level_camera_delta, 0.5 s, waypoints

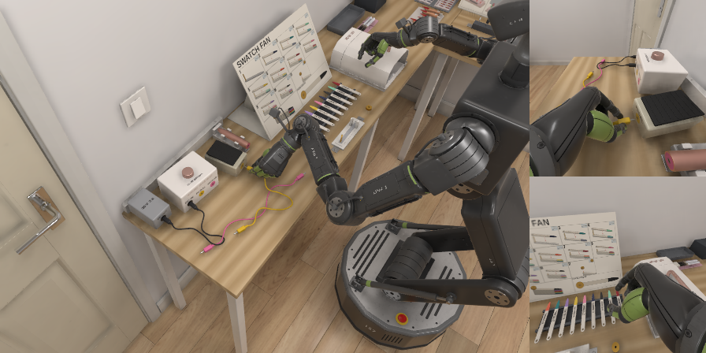R 353 938 1210, -54 80 -25, -43 0 90, 17, tips 15 25 125, 15 69 125, 7 43 75, -10 40 66, -22 39 60. L -25 1090 849, -57 79 22, 36 0 93, 2, tips 16 -33 124, 17 -56 126, 7 -44 63, -10 -42 56, -22 -42 51. Base. Camera 1119, 1 80 60, 100 -1 0

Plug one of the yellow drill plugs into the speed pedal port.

R500500500500500500501t500500499i500500500m500500500r500500500l500500500 L491500503500499500498t501491497i501510496m500500500r500501501l500500500 B500500500
